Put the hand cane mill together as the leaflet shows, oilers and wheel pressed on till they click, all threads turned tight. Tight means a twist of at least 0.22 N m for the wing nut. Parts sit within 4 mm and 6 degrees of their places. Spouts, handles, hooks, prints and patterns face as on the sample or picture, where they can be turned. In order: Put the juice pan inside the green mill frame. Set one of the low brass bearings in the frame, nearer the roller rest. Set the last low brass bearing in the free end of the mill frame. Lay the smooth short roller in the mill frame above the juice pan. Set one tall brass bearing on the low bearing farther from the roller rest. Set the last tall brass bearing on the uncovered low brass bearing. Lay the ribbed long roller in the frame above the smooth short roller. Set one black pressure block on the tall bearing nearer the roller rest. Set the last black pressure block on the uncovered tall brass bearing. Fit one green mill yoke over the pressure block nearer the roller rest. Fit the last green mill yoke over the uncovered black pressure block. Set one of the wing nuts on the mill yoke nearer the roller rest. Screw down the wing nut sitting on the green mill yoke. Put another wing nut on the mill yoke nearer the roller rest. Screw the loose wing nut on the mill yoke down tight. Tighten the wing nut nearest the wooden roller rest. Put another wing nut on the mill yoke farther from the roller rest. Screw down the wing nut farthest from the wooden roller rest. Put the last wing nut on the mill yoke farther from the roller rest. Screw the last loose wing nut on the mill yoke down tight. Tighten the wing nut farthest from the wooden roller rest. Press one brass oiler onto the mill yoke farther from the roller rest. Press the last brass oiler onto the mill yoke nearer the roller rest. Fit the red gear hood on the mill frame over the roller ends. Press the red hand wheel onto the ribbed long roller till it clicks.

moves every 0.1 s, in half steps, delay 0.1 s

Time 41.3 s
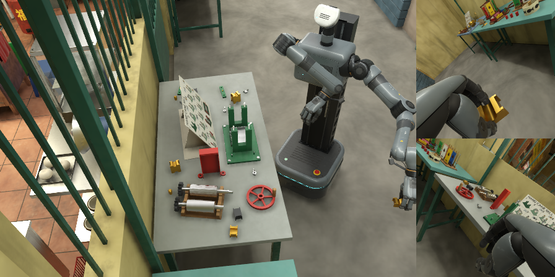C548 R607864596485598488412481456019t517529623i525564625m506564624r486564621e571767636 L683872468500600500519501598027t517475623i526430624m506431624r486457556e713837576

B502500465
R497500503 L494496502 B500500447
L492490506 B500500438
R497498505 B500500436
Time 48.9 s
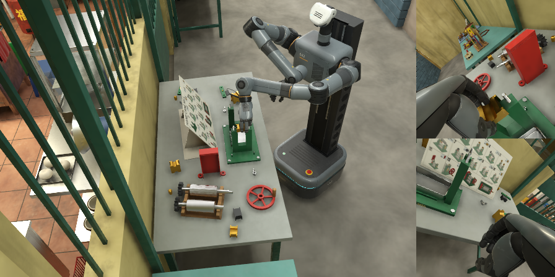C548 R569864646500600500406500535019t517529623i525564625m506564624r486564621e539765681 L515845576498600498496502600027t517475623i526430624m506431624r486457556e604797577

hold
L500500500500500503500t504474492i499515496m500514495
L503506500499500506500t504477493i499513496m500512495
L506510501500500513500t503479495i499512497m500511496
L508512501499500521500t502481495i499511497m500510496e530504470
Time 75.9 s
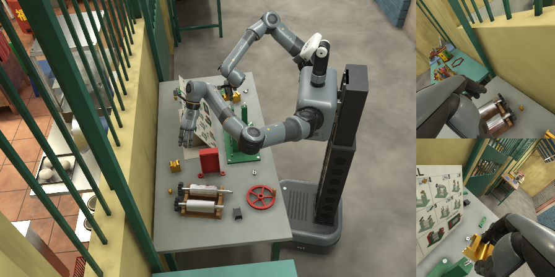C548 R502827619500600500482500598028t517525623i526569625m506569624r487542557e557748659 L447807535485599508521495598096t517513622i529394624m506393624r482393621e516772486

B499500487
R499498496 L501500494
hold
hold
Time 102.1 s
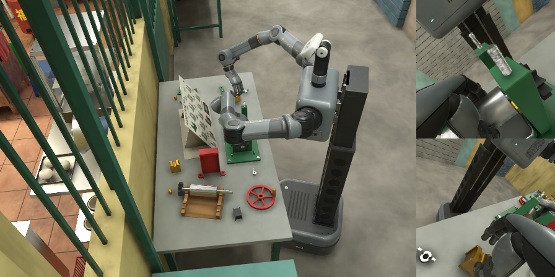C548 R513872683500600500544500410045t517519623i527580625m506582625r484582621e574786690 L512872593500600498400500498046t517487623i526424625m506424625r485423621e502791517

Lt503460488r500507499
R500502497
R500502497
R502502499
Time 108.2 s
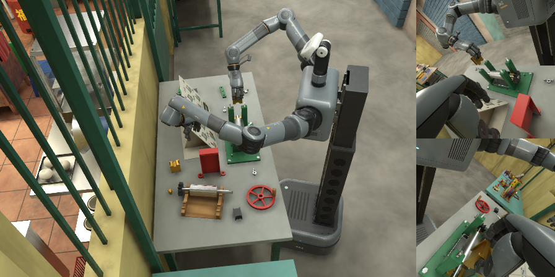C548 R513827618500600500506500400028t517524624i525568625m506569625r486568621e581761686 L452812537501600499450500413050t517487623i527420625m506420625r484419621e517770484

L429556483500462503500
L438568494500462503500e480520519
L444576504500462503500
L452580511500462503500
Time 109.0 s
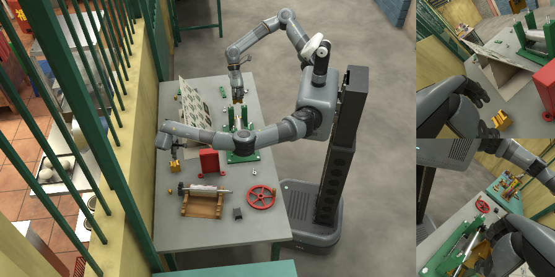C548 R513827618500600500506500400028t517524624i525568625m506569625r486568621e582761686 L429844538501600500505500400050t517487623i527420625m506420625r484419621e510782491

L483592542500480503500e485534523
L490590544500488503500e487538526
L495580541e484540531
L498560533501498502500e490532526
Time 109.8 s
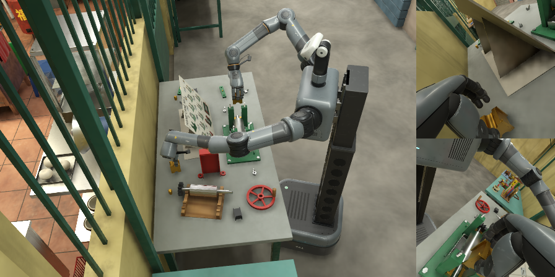C548 R513827618500600500506500400028t517524624i525568625m506569625r486568621e581761686 L425871550500600500518500402050t517487623i527420625m506420625r484419621e505794501

hold
R500500497
R501506494
R501520494498498501500
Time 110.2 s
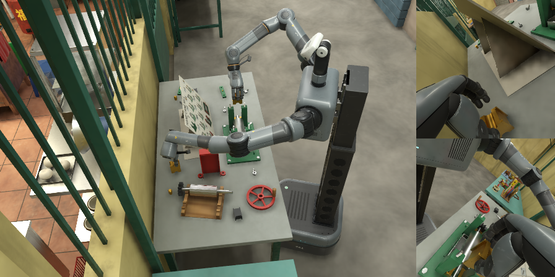C548 R513828618500600500506500400028t517524624i525568625m506569625r486568621e581761686 L425871550500600500518500402050t517487623i527420625m506420625r484419621e505794501

R501530494
R500532497
R500528500
R503518500
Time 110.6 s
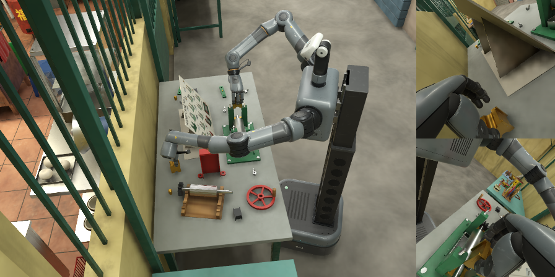C548 R513835617499600499507499400028t517524624i525568625m506569625r486568621e579764686 L425871550500600500518500402050t517487623i527420625m506420625r484419621e505794500

R502506499
R502498499
hold
hold
hold
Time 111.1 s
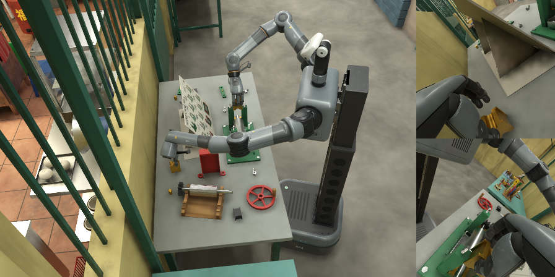C548 R513837617499600499507499400028t517524624i525568625m506569625r486568621e578765687 L425871550500600500518500402050t517487623i527420625m506420625r484419621e505794500

R500502500 L501506502
R500512500 L501516502500502500500
R502526499t505537484m500488495 L501526502498502501500
R502536499 L501532502
R500546500 L501532502
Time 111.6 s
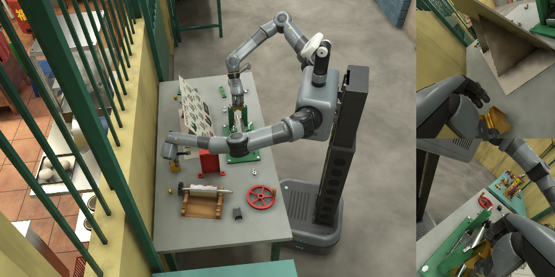C548 R513840617499600499507499400028t517524624i525568625m506569625r486568621e578766687 L425874551500600500517500401050t517487623i527420625m506420625r484419621e505796502

R500552500 L501526502
R502550499 L500518500500500500500
R502542499 L500514500
R500532500
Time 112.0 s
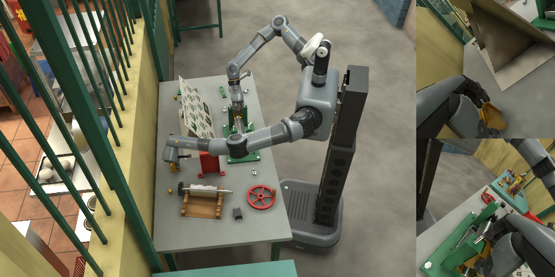C548 R513852617499600499507499400028t518524623i525568625m506568624r486568621e574771687 L425880551500600500517500401050t517487623i527420625m506420625r484419621e505800504

R500522500e493504498
R502510499
R502502499
hold
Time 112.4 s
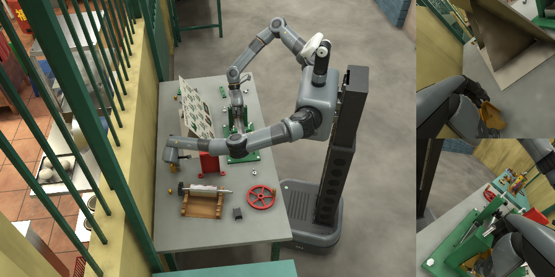C548 R513858617499600499507499400028t518524623i525568625m506568624r486568621e572773686 L425881551500600500517500401050t517487623i527420625m506420625r484419621e505801504

hold
R500500500t502520495i499488497m500494498r500498499 Lt500495500i500505500m500505500r500505500
Rt500499500i500499500m500499500r500499500
Ri500501500m500501500r500501500 Lt500495500i500505500m500505500r500505500
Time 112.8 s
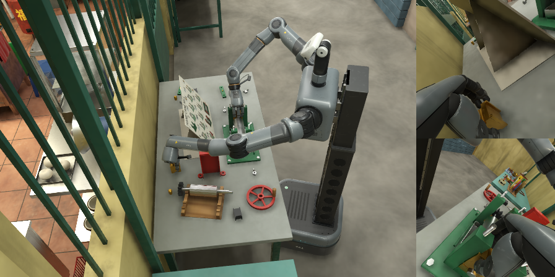C548 R513858617499600499507499400029t518524624i525569625m506569625r486568621e572773686 L425881551500600500517500401045t517485623i526423625m506423625r485422621e505801504

Rt500499500i500502500m500502500r500502500 Lt500496500i499506500m500505500r500505500
Rt500499500i500502500m500502500r500503500 Lt500496500i499506500m500505500r500505500
Rt500498500i500502500m500503500r500503500 Li499506500m500505500r500504500
Rt500493500i501507500m500508500r499508500 Lt500496500i500501500m500500499r500504500
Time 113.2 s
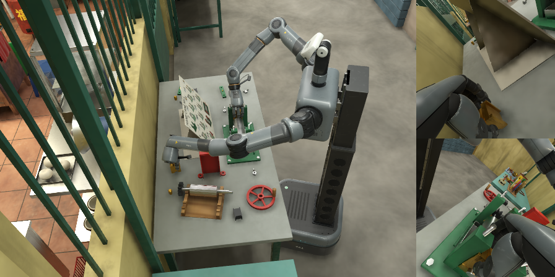C548 R513858617499600499507499400034t518521624i526571625m506571625r485571621e572773686 L425881551500600500517500401034t517479623i526429625m506429625r485428621e505801504

Rt499492500i501508500m500508500r499508500 Lt500496500m500499500r500504500
R502500499t499495500 Lt500495499i500505499m500503499r501506500
Ri500502500 Lt501481495i499515496m500508498r500503499
Lt503469489i498522493m500511497r500505499
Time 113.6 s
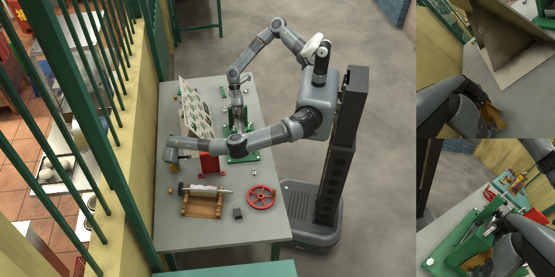C548 R513858617499600499507499400049t517514624i526579625m506579625r485579621e572773686 L425881551500600500517500401030t517477623i526430625m506430624r485431621e505801504

Lt503464486i498523492m500511497r500506498
R500494500 L502496499t504464486i498523492r500505499
R500484500 L502488499
R502468499 L502470496m500511496
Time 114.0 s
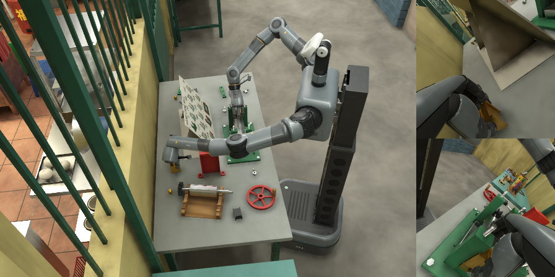C548 R513858617499600499507499400049t517514624i526579625m506579625r485579621e573772687 L425881551500600500517500401028t517476623i525432625m506431624r485432621e505800504

R503448500 L505444491500502500500r500506499e505462475
R505432503 L511420486501508502500e506450469
R508422504500498500500 L520398481501514502500e511444463
R511422514500492500500 L526390481500520500500e515448465
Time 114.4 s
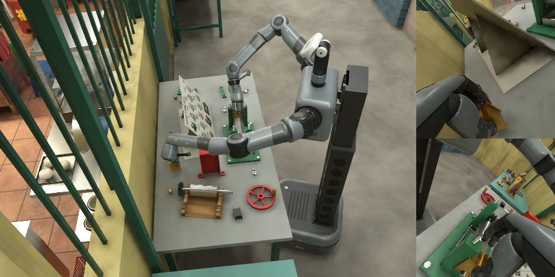C548 R513846618499600499507499400049t517514624i526579625m506579625r485579621e577766687 L426869548500600500513500401028t517476623i525432625m506431625r486432621e507791497

R520432530500486500500 L534392485500528500500e516454469
R529444548500480500500 L542394491500534500500e517456473
R540460565502472499500 L551396499500536500500e515456477
R547474580502466499500 L562402509500536500500e517462476
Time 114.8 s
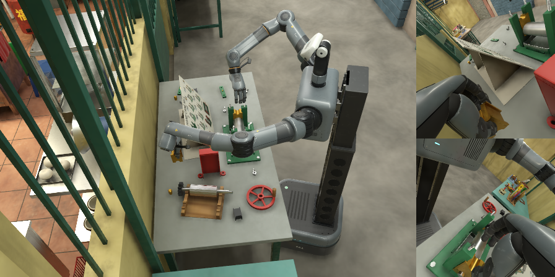C548 R518832625499600499520499402049t517514624i526579625m506579625r485579621e586764689 L434847545500600500491500400028t517476623i525432625m506432625r486432621e510781491

R552484586502466499500 L571412517500538500500e519466476
R552492589502466499500 L578424526499538498500e520466481
R553494591502464499500 L586434536499538498500e516470485
R552498592502464499500 L588444544502538499500e515474487
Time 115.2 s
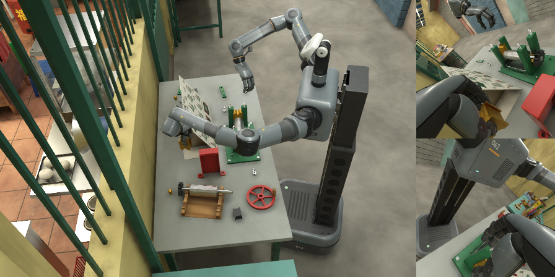C548 R528829644499600499544500410049t517514624i526579625m506579625r485579621e596765692 L449830549500600500465499407028t517476623i525432625m506432625r486432621e515774486

R552500592502466499500 L590454550502536499500e512478493
R550500586500468497500 L592464556500536500500r500507498e507480499
R545500577502470499500 L590470563500538500500
R534502560502476499500 L583476564502536499500
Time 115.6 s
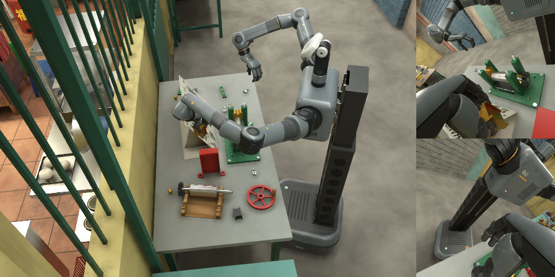C548 R539828662499600498565499424049t517514624i526579625m506579625r485579621e605767694 L468821560499600500440500420028t517476623i525432625m506432625r486432621e516770485

R523502543503484497500 L573482561500532497500
R513502525503490497500 L557486551500526500500
L539490535500518500500
L521492519
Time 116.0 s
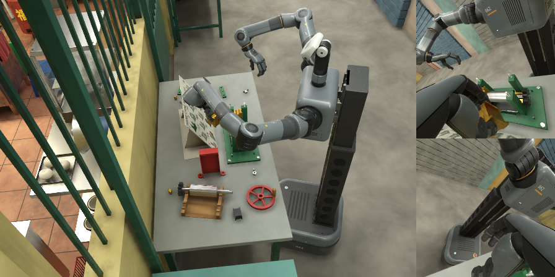C548 R543828671499600499573500431049t517514624i526579625m506579625r485579621e607767694 L482819572500600500425500434028t517476623i525432625m506432625r486432621e515770489

R502500499500500500500 L509494508502502499500e499494506
Le501494502
hold
hold
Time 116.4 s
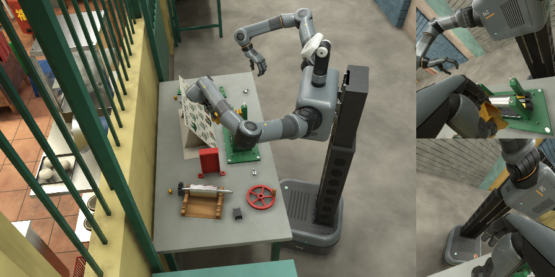C548 R543828671500600499573500432049t517514624i526579625m506579625r485579621e607767694 L484818574501600500423501437028t517476623i525432625m506432625r486432621e514769490

hold
hold
hold
L500496500
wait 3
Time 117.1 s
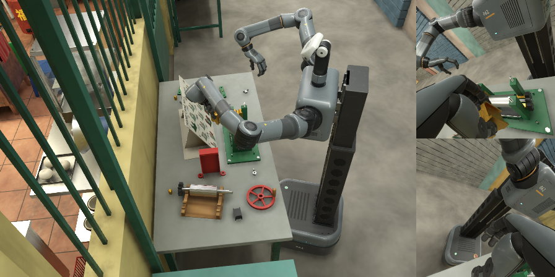C548 R543828671500600499573500432049t517514624i526579625m506579625r485579621e606767694 L484818574501600500423501437028t517476623i525432625m506432625r486432621e514769490

B500500502
B501500509
B502500520
R499498498 L500496497 B504500531
B505500540
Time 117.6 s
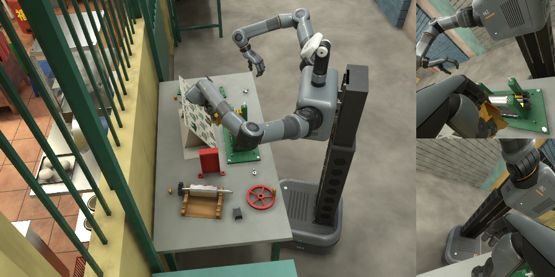C548 R537828668500600499576500435049t517514624i526579625m506579625r485579621e599767694 L483818568501600500426500433028t517476623i525432625m506432625r486432621e517769486

B506500549
R500500497 L500496497 B506500556
R500500497 L503494497 B507500563
L503494497 B508501568
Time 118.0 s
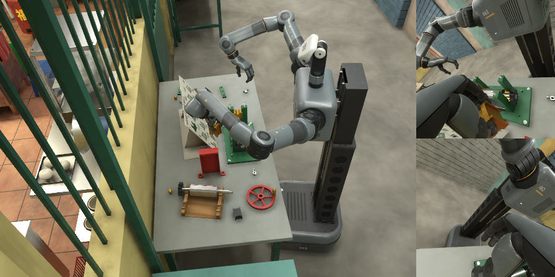C548 R519828654500600499586500449049t517514624i526579625m506579625r485579621e576767691 L482818547501600500438501422028t517476623i525432625m506432625r486432621e529769472

B508501574
L500496497 B509501577
B509501580
B509501581
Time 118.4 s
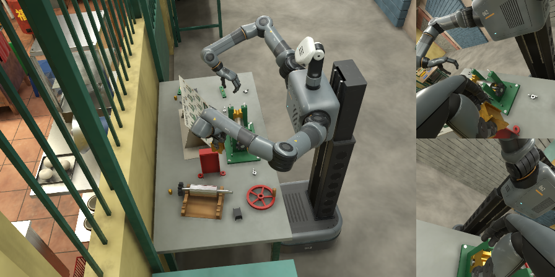C548 R498828631500600499595500469049t517514624i526579625m506579625r485579621e545767680 L486818518501600500457501410027t517476623i525432625m506432625r486432621e549769456

B509501581
R503498500 B510501579
B509501576
B508501572
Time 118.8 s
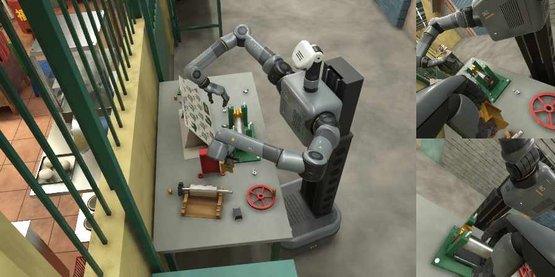C548 R483828606500600499600500490049t517514624i526579625m506579625r485579621e522767666 L496818493501600501477501403027t517476623i525432625m506432625r486432621e568769447

B508501566
B507501559
B506501552
B505501544
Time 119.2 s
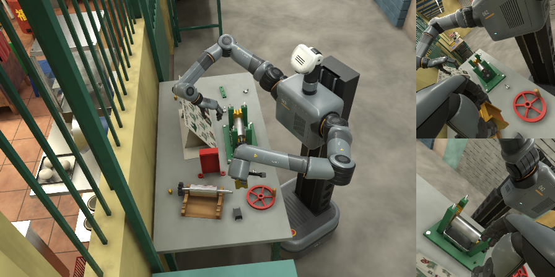C548 R475828578500600499599500512049t517514624i526579625m506579625r485579621e497767642 L511819471500600501499501400027t517476623i525432625m506432625r486432621e594769440

L501494504 B504500535
R501500504 B503500525
R502500506 B502500516
L498494504
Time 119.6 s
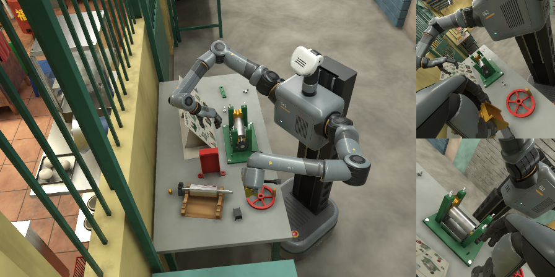C548 R473828568500600499598500520049t517514624i526579625m506579625r485579621e491767634 L518818464500600501507501400027t517476623i525432625m506432625r486432621e603769440

R501498504
hold
hold
hold
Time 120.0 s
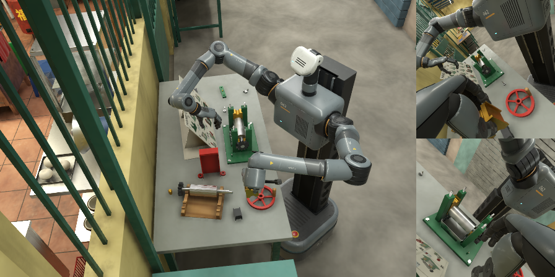C548 R473828568500600499598500520049t517514624i526579625m506579625r485579621e490767633 L518818464500600501507501400027t517476623i525432625m506432625r486432621e603769440

hold
L501496514
L501496533
L503494557
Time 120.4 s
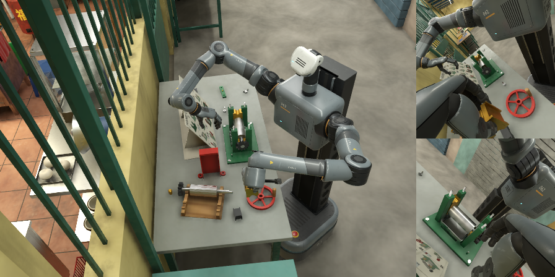C548 R473828567500600499598500520049t517514624i526579625m506579625r485579621e490767633 L518819466500600501507501400027t517476623i525432625m506432625r486432621e603769440

L503494580i498522493r500507497
L503494596e492486506
L502494604e486482509
L502494610r500505498e479484509
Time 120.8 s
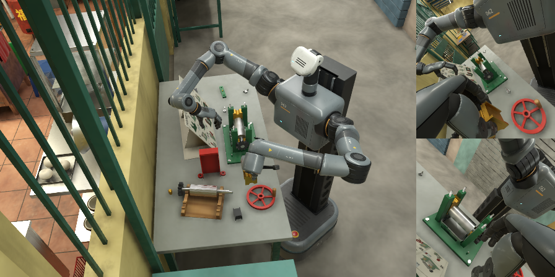C548 R473828567500600499598500520049t517514624i526579625m506579625r485579621e490768633 L518818486500600500507500400027t517476623i525432625m506432624r486433620e602766441

L502494610e470484511
L501492608501502502500e466482515
L501490608e458482519
L499492609e454480522
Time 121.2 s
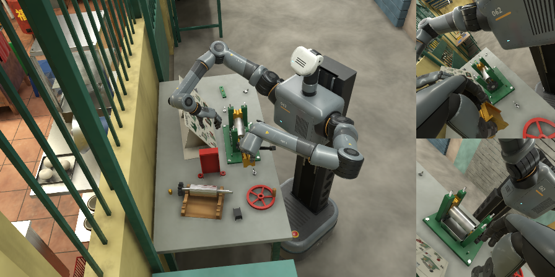C548 R473828567500600499598500520049t517514624i526579625m506579625r485579621e490768633 L518818509501600500506500400027t517476623i525432625m506432624r486432620e594763444

L498492608e450478528
L498494608e447476533
L498492608501502502500e444476538
L499494609e441476545
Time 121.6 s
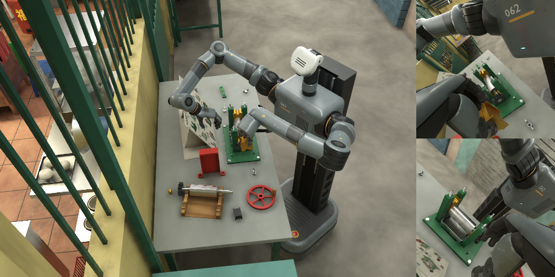C548 R473828567500600499598500520049t517514624i526579625m506579625r485579621e490767633 L518817533501600500506500400027t517476623i525432625m506432624r486432620e582758451

L498496608e442476552
L498500608e443476560
L496504606e444476564
L495512602e445482568
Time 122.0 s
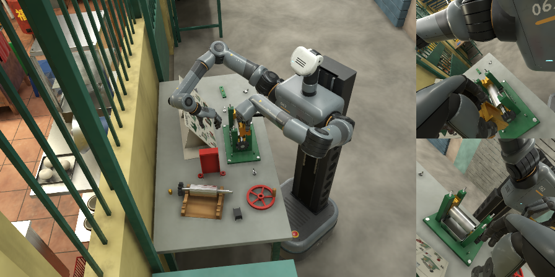C548 R473828567500600499598500520049t517514624i526579625m506579625r485579621e490767633 L517818557501600500505500400027t517476623i525432625m506432624r486432620e569752464

L495520595e450486569
L496526578501500502500e460492561
L497528557e470498548
L497524531e480502529
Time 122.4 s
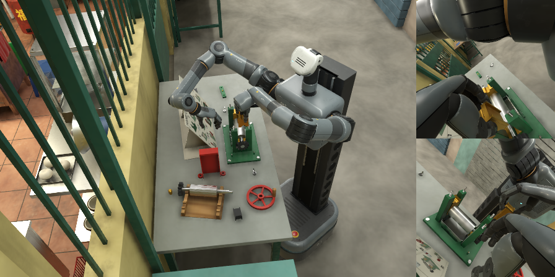C548 R473828568500600499598500520049t517514624i526579625m506579625r485579621e490767633 L517824573501600500505500400027t517476623i525432625m506432624r486432620e562751475

L497516513e491500515
hold
hold
hold
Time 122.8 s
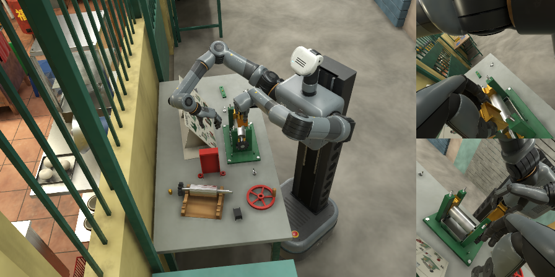C548 R473828567500600499598500520049t517514624i526579625m506579625r485579621e490767633 L516827576500600500505500400027t517476623i525432625m506432624r486432620e559751479

L500496500
hold
L500500500500502503500
L497506500498504504500
L497518500498504504500
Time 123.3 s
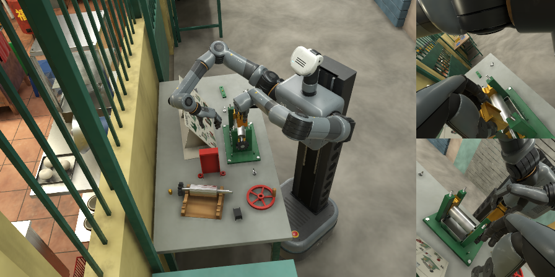C548 R473828567500600499598500520049t517514624i526579625m506579625r485579621e490767633 L516828576499600500504500400027t517476623i525432625m506432624r486432620e558751479

L497528500499504506500
L498530501
L500526500
L503516500
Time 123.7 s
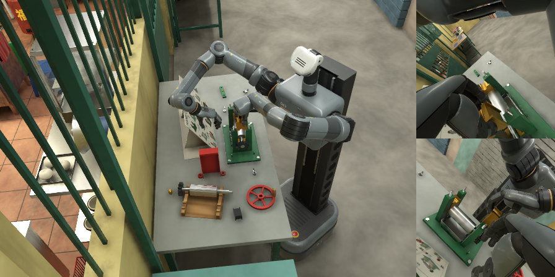C548 R473828567500600499598500520049t517514624i526579625m506579625r485579621e490767633 L515834576497600499502499400027t517476623i525432625m506432624r486432620e557753480

L503506500
hold
L502496499t503464486r500504499
hold
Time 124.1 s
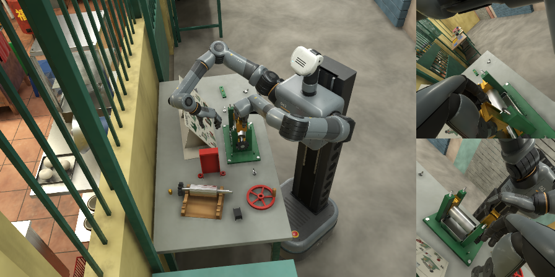C548 R473828568500600499598500520049t517514624i526579625m506579625r485579621e490767633 L515837576497600499502499400027t517476623i525432625m506432624r486432620e556754481

hold
L500502500
L500512500e495502507
L501526502e492504512
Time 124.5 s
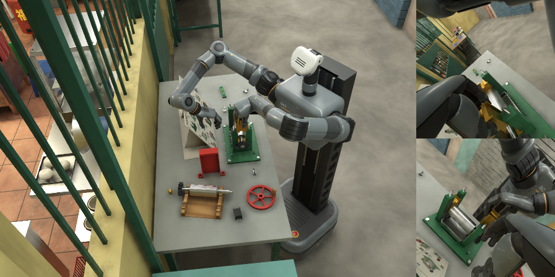C548 R473828567500600499598500520049t517514624i526579625m506579625r485579621e490767633 L515838576497600499502499400027t517476623i525432625m506432625r486432620e556754481

L500536500e490508513
L502546499e487512513
L502552499e484514515
L500552500e484514518
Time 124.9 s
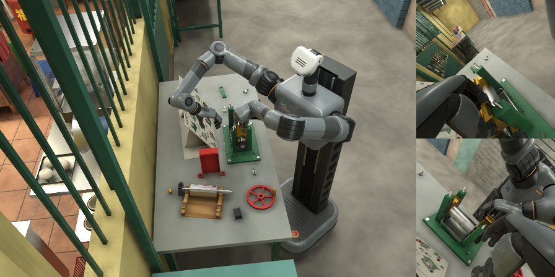C548 R473828567500600499598500520049t517514624i526579625m506579625r485579621e490767633 L515849576497600499502499400027t517476623i525432625m506432625r486432620e553757484

L500544500e486516517
L500532500e490510513
L500520500e493506511
L500510500e496502508
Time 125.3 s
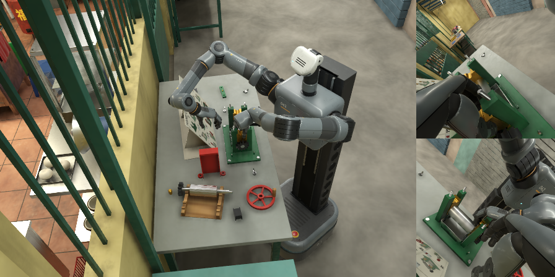C548 R473828567500600499598500520049t517514624i526579625m506579625r485579621e490767633 L515857576497600499502499400027t517476623i525432625m506432625r486432620e551759486

L500506500500500500500t502472491i499517495m500509497r500504499e498502504
L500502500t501490498i500506499m500503499r500501500
Lt500501500i500499500m500499500r500499500
Lt500501500i500499500m500499500r500498500
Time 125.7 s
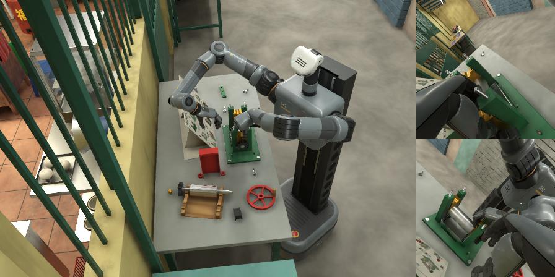C548 R473828567500600499598500520049t517514624i526579625m506579625r485579621e490767633 L515858576497600500502500400030t517478624i526431625m506431625r485431621e550760487

Lt500501500i500498500m500498500r500498500
Lt500501500i500498500m500498500r500497500
Lt500505500i501495500m500495500r500494500
Lt499509500i501491500m500491500r499490500
Lt500507500i501493500m500493500r499493500
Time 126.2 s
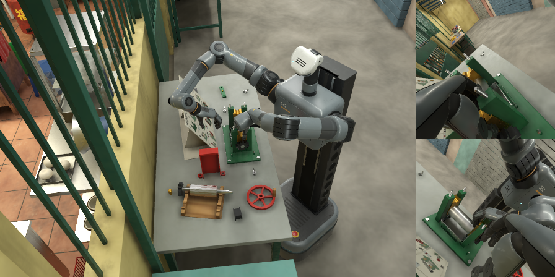C548 R473828567500600499598500520049t517514624i526579625m506579625r485579621e490767633 L515858576497600499502499400038t517481624i526426625m506427625r485426621e550760487

Lt500503500r500497500
hold
Lt500499500
L502498499
L502488499
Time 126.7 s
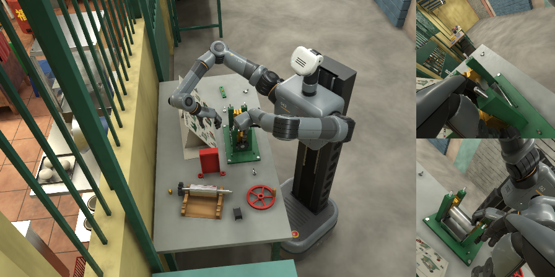C548 R473828567500600499598500520049t517514624i526579625m506579625r485579621e490767633 L515858576497600499502499400048t517486624i526421625m506421625r485421621e550760487

L500474500
L500456500
L502440499
L502430493e522478477
